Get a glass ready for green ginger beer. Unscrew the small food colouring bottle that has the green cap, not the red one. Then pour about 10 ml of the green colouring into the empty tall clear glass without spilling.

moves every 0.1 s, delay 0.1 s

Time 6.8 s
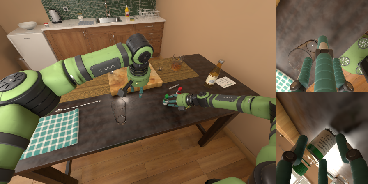C544 R544641377438562549548579462050e604565298 L496588346499596528599505486039e437544295

hold
hold
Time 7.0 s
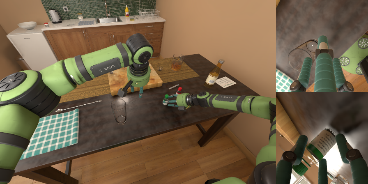C544 R544641377438562549548579462049e604565298 L496588346499596528599505486039e437544295

hold
hold
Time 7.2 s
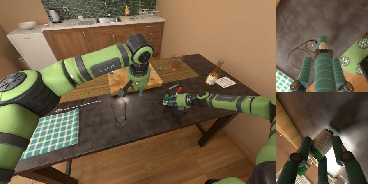C544 R544642377438562549548579462036e604565298 L496588346499596528599505486039e437544295

hold
hold
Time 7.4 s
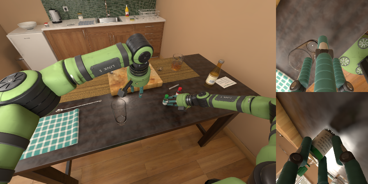C544 R544642377438562549548579462036e604565298 L496588346499596528599505486039e437544295

R500500500500500500506
hold
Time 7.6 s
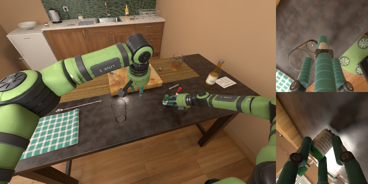C544 R544642377438562549548579462036e604565298 L496588346499596528599505486039e437544295

hold
hold
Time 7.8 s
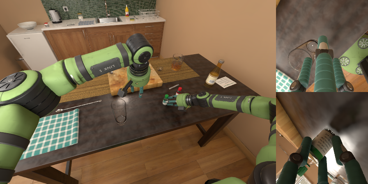C544 R544642377438562549548579462036e604565298 L496588346499596528599505486039e437544295

hold
hold
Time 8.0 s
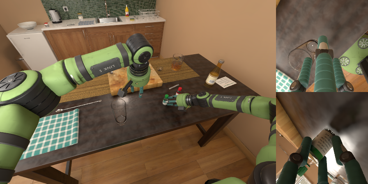C544 R544642377438562549548579462036e604565298 L496588346499596528599505486039e437544295

hold
hold
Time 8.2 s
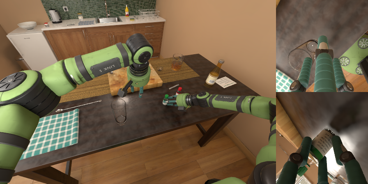C544 R544642377438562549548579462036e604565298 L496588346499596528599505486039e437544295

hold
hold
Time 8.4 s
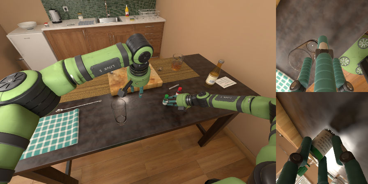C544 R544642377438562549548579462036e604565298 L496588346499596528599505486039e437544295

hold
hold
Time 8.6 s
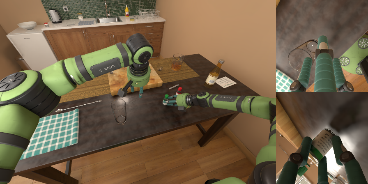C544 R544642377438562549548579462036e604565298 L496588346499596528599505486039e437544295

hold
hold
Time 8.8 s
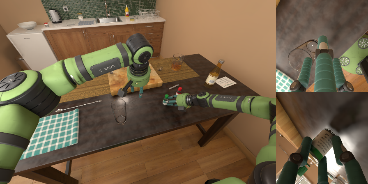C544 R544642377438562549548579462036e604565298 L496588346499596528599505486039e437544295

hold
hold
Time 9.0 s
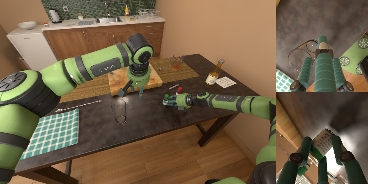C544 R544642377438562549548579462036e604565298 L496588346499596528599505486039e437544295

hold
hold
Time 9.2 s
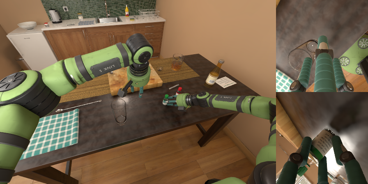C544 R544642377438562549548579462036e604565298 L496588346499596528599505486039e437544295

hold
hold
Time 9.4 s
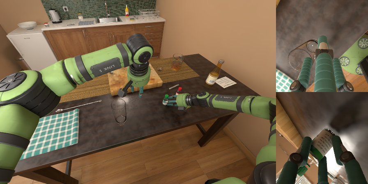C544 R544642377438562549548579462036e604565298 L496588346499596528599505486039e437544295

hold
hold
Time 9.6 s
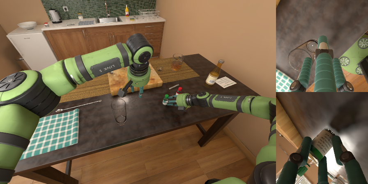C544 R544642377438562549548579462036e604565298 L496588346499596528599505486039e437544295

hold
hold
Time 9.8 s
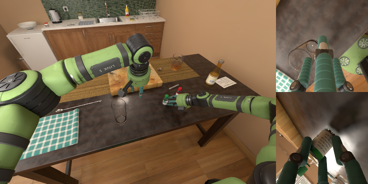C544 R544642377438562549548579462036e604565298 L496588346499596528599505486039e437544295

hold
hold
